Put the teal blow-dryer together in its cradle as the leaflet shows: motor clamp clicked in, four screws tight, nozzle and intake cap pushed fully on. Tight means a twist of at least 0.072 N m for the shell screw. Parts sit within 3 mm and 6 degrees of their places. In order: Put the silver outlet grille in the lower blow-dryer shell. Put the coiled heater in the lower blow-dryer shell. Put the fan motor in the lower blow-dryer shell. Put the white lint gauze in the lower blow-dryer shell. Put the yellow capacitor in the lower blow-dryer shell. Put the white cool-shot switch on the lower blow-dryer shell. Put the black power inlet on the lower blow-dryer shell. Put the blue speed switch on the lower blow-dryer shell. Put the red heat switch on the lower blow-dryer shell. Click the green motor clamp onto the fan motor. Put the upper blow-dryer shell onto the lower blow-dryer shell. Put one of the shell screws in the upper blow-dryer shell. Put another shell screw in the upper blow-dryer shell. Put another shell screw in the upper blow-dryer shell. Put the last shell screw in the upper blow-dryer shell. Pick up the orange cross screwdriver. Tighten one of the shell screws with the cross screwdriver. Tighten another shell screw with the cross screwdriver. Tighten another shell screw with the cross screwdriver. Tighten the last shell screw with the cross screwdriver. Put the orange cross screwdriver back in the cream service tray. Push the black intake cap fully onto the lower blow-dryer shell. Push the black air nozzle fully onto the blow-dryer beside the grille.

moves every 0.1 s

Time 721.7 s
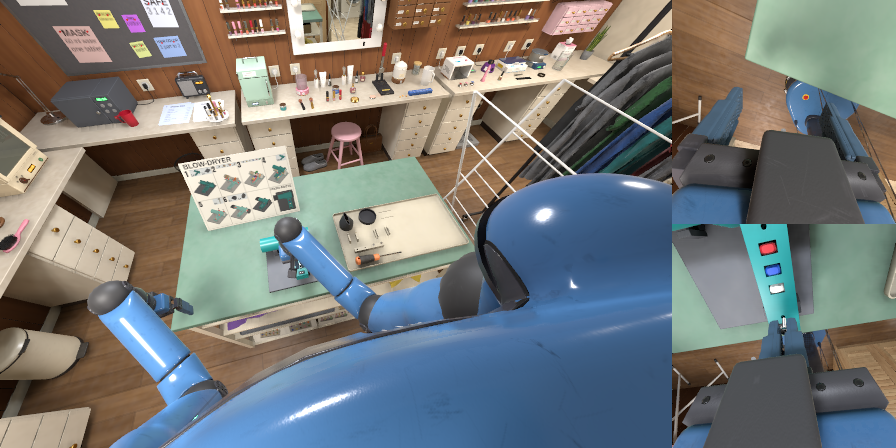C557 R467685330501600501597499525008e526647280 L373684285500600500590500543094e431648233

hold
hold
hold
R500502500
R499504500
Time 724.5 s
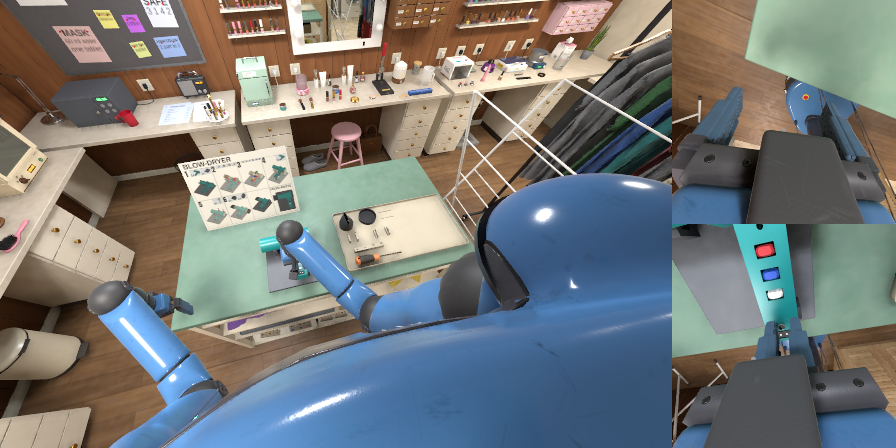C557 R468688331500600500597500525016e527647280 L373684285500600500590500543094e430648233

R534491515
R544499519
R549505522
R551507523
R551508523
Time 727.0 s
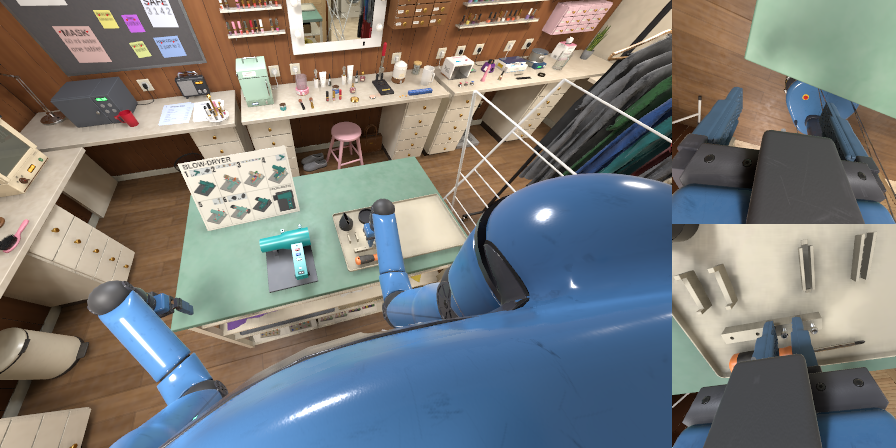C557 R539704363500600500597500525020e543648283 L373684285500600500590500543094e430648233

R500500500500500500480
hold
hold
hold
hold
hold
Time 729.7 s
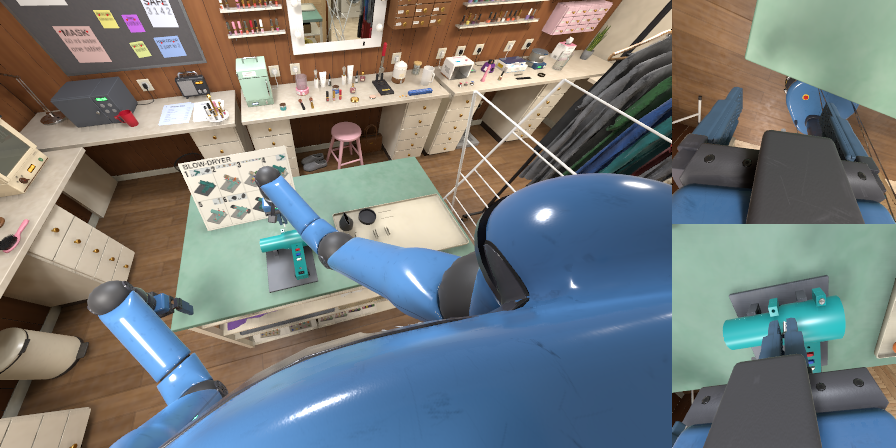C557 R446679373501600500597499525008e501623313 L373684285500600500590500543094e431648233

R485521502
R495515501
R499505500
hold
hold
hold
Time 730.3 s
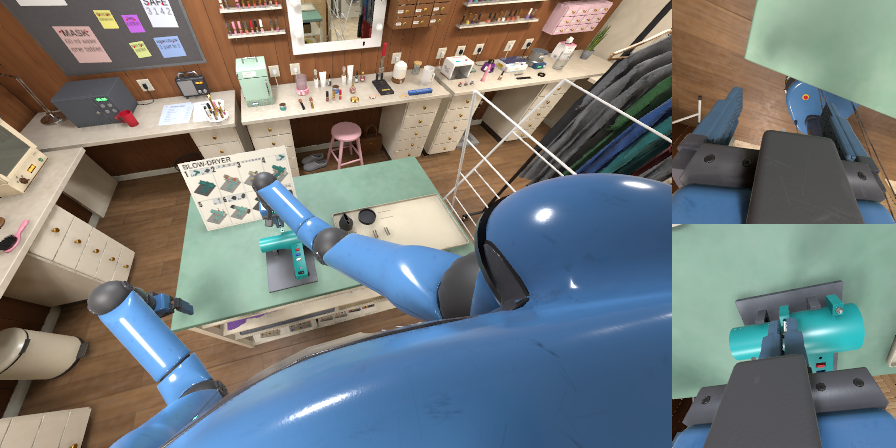C557 R444684373500600500597500525008e498620315 L373684285500600500590500543094e430648233

R501503500
R501505500499500499500
R500505500
R500505501
R500505500
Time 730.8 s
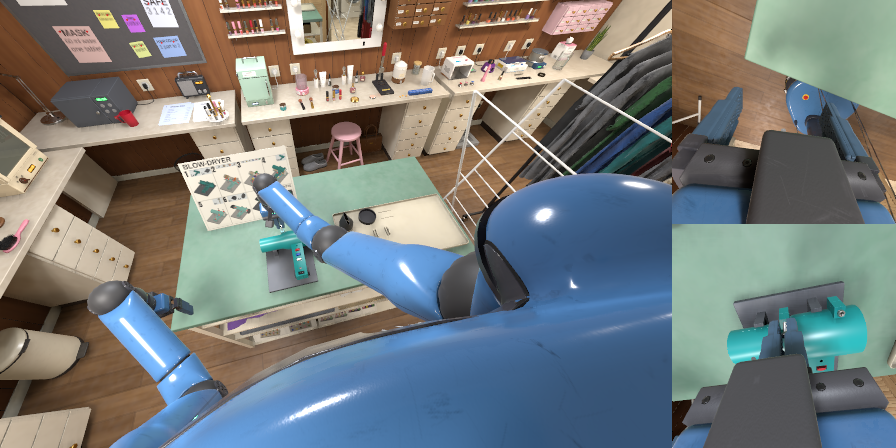C557 R444687373501600499597499525008e497619315 L373684285500600500590500543094e430648233

R500505499
R500505499
R500505500
R500505500
R500505500
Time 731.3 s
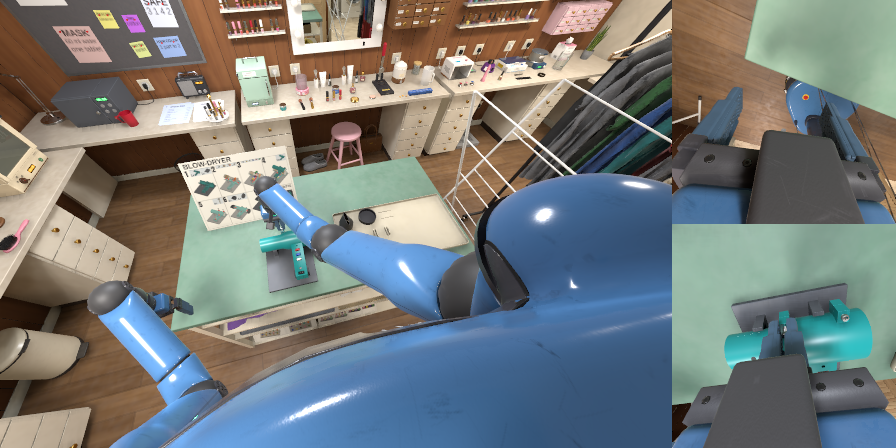C557 R444690373501600499597499525008e497619316 L373684285500600500590500543094e430648233

R500506500
R500505500
hold
hold
R500499500
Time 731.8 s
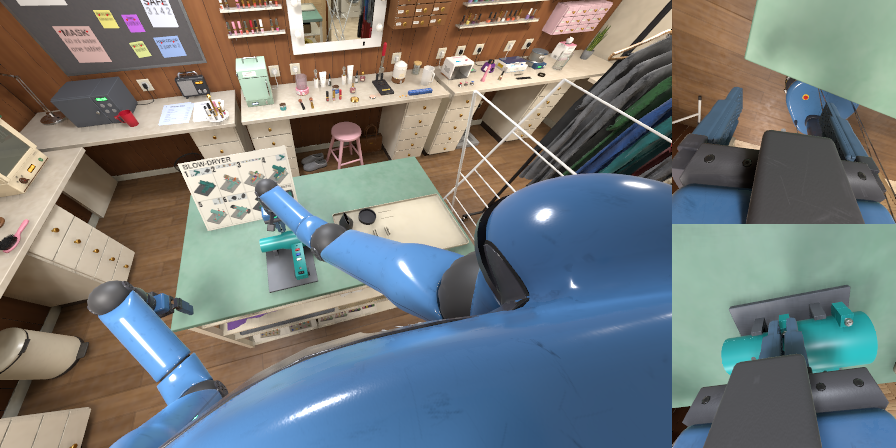C557 R444692373501600499597499525008e497618316 L373684285500600500590500543094e430648233

hold
R500499500500500500510
R500499500500500500508
hold
hold
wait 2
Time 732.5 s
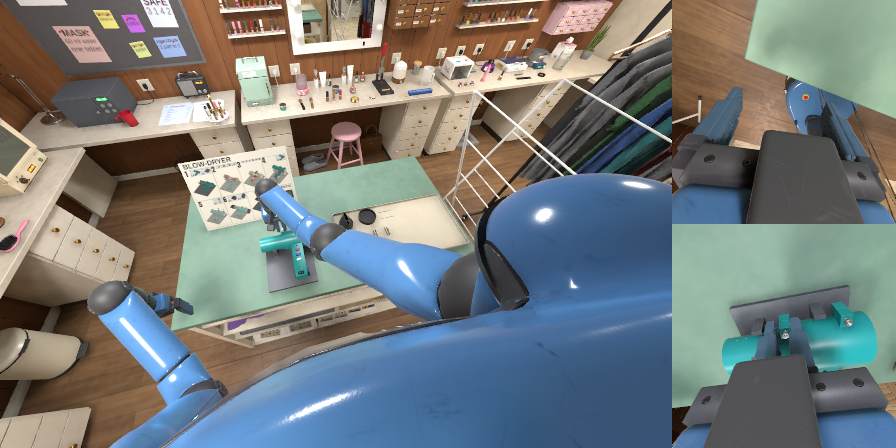C557 R444692373501600499597499525016e497618316 L373684285500600500590500543094e430648233

R501498499
R502488499
R504478499500500500504
R518478498
R535484496
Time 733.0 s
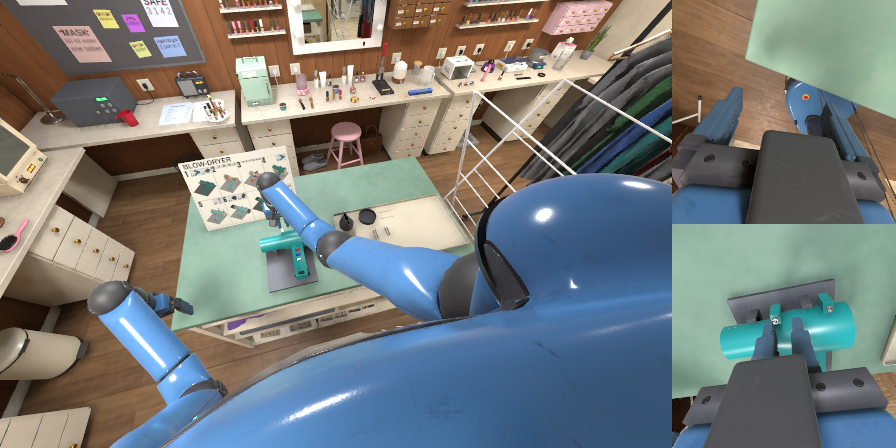C557 R452683372501600500597499525020e504626312 L373684285500600500590500543094e431648233

R548495495
R554503494
R557507494
R558509494
R557510494
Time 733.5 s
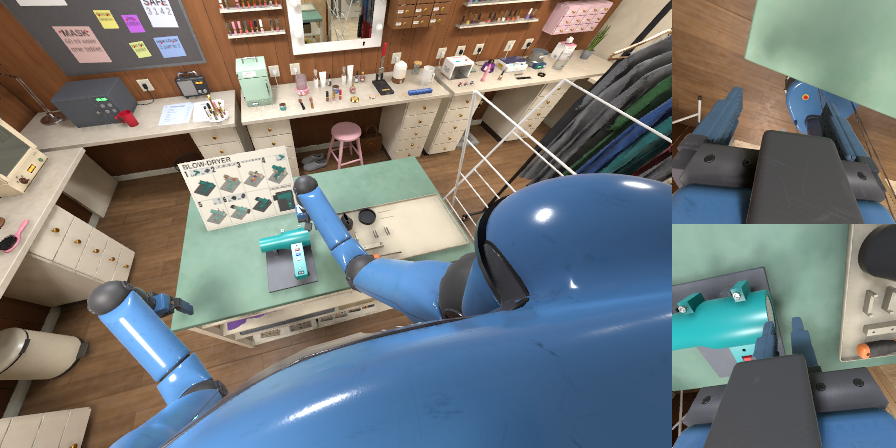C557 R479686370500600500597500525020e519638304 L373684285500600500590500543094e430648233

R556509494500500500500
R557509494
R557509493
R556509494
R556509494
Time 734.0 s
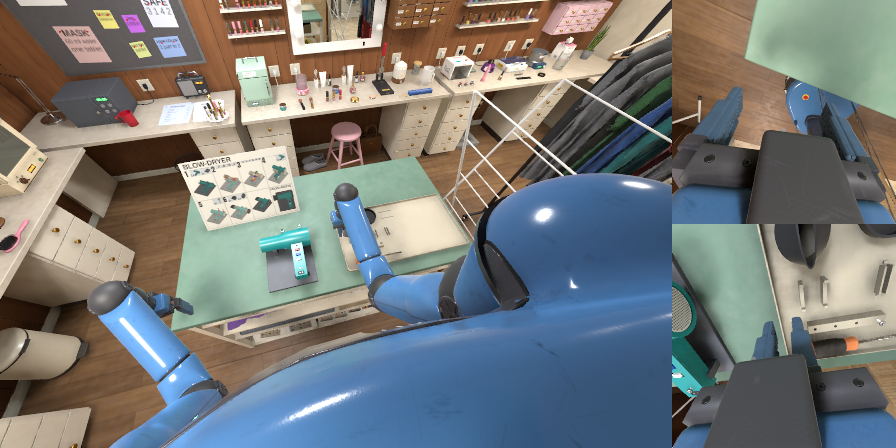C557 R510691367500600500597500525020e534645293 L373684285500600501590500543094e430648233

R556509494
R556509494
R555508494
R553508494
R546507496
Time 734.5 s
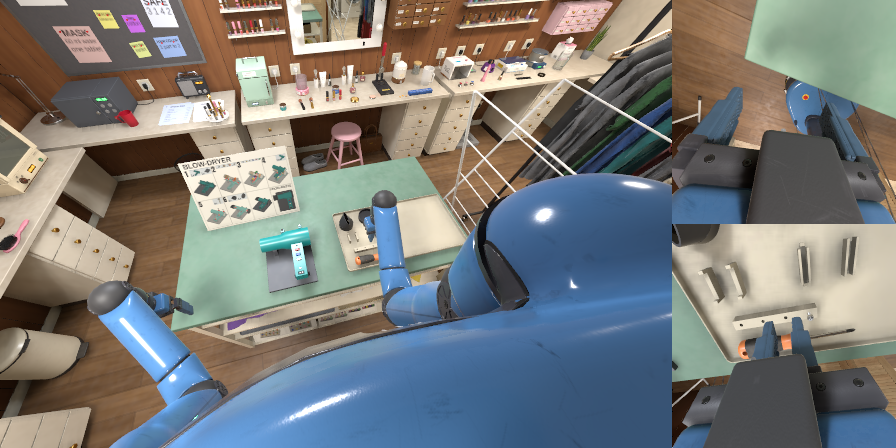C557 R541695363500600500597500525020e543648285 L373684285500600501590500543094e430648233

R535506497
R520503498
hold
hold
R499500500500500500500
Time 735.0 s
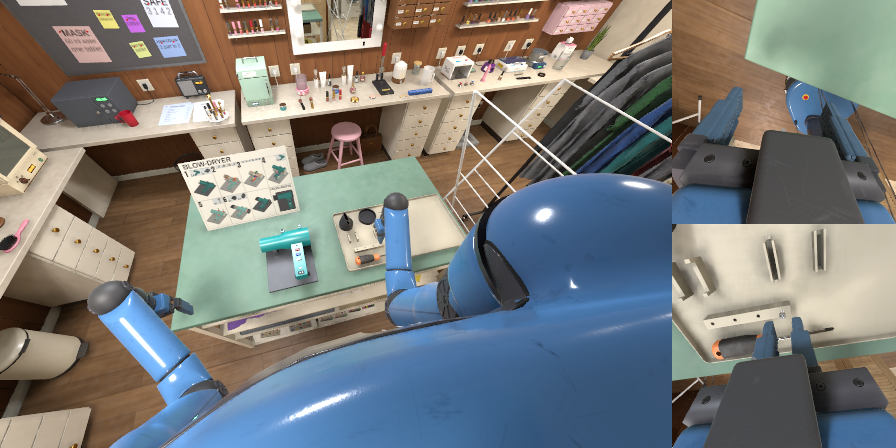C557 R548696363500600500597500525020e545648284 L373684285500600500590500543094e430648233

hold
hold
R500506500
R500514500
R499517500
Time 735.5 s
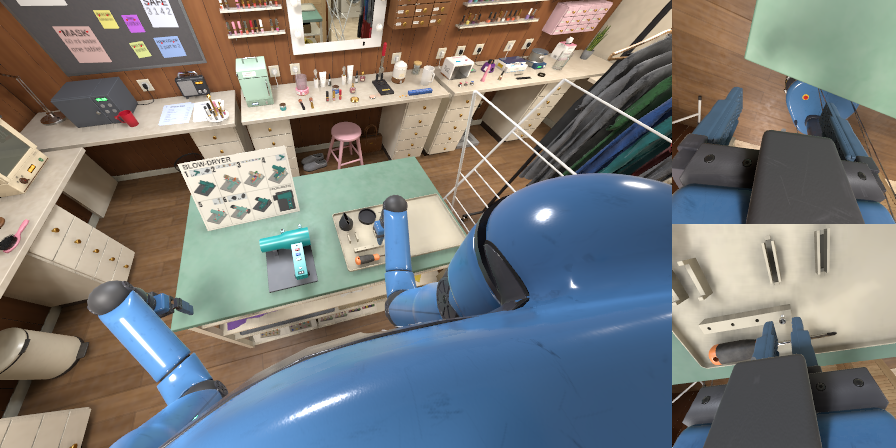C557 R548701363500600500597500525020e544648284 L373684285500600500590500543094e430648233

R499515500
R500509500501500500500
R500503499
hold
R500499500500500500480
hold
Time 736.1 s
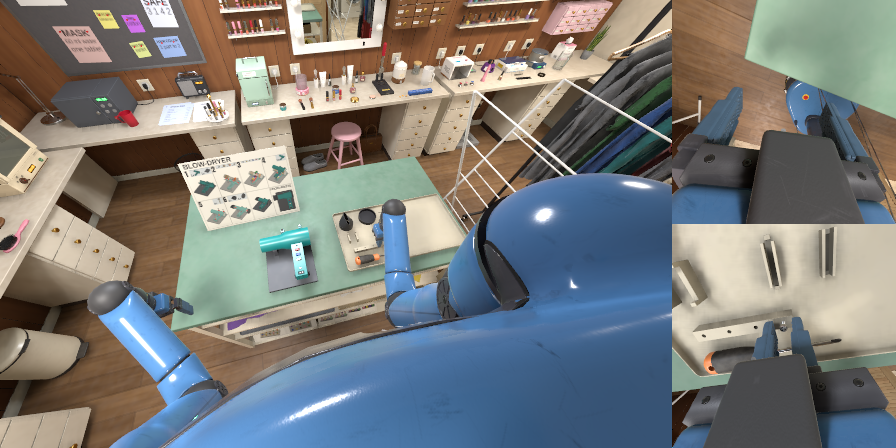C557 R548704363500600500597500525020e544648283 L373684285500600500590500543094e430648233

R500500500
hold
hold
hold
hold
hold
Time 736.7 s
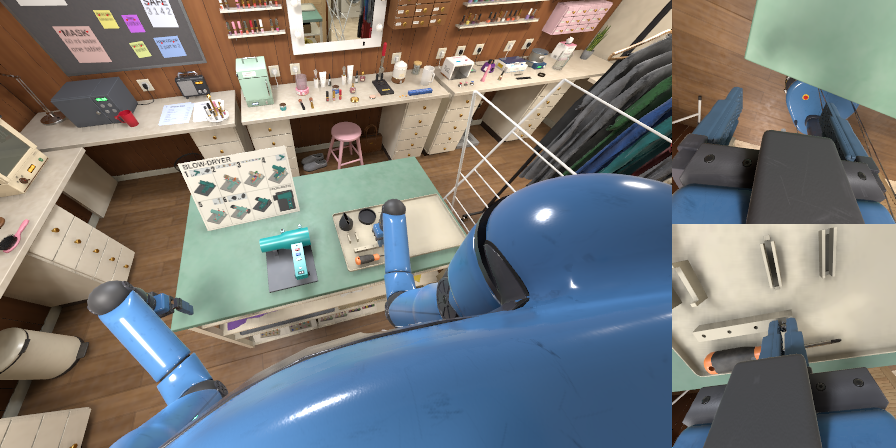C557 R548704363500600500597500525008e544648283 L373684285500600500590500543094e430648233

R500487500
R497474500
R484473498
R470478496
R457483495
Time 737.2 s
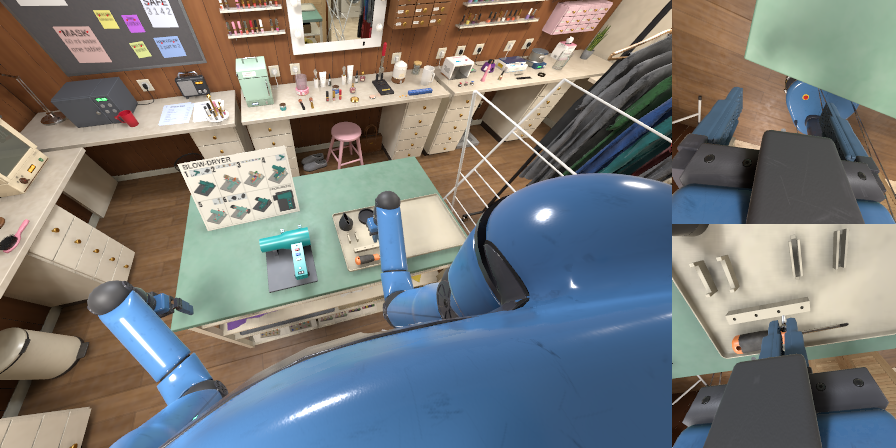C557 R538692362500600500597500525008e543648283 L373684285500600500590500543094e430648233

R448487495
R445490494
R445491494
R445491494
R444492495
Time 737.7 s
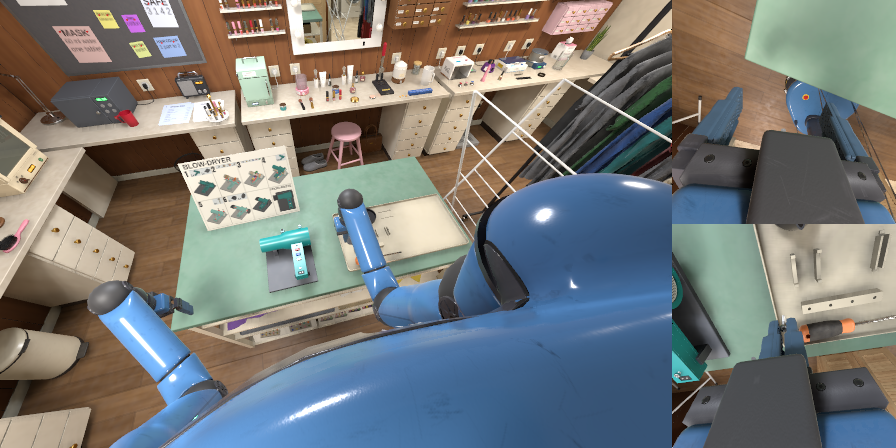C557 R508687358501600500597499525008e537648285 L373684285500600500590500543094e430648233

R444492495500501501500
R444491494
R444491494
R445491494
R446493495
